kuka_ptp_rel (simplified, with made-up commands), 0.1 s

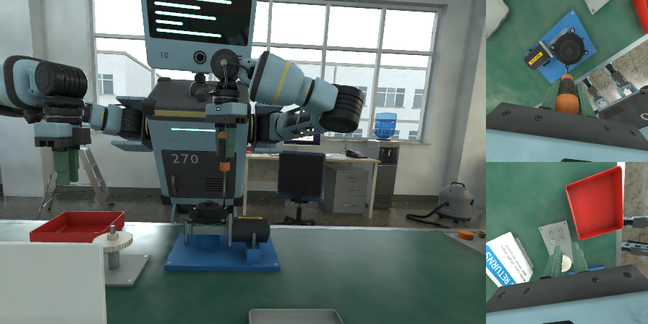R joints 137 55 -95 118 -77 94 -26, 441 -249 187, 0 0 -100, -100 2 0, 19. L joints 129 29 -71 121 110 -106 -134, 366 95 249, -1 1 -100, -77 -64 0, 29. Torso joints 376. Base. Camera 995 107 318, -99 6 -15, 5 100 4

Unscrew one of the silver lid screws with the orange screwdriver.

R: PTP_REL {A1 0.26, A2 -0.02, A3 0.18, A4 -0.10, A5 0.21, A6 0.23, A7 -0.03}
L: PTP_REL {A1 3.30, A2 0.90, A3 -3.13, A4 0.01, A5 1.25, A6 2.73, A7 10.97}
L: GRIP(0.0)
SET_torso({t1 -2.0})
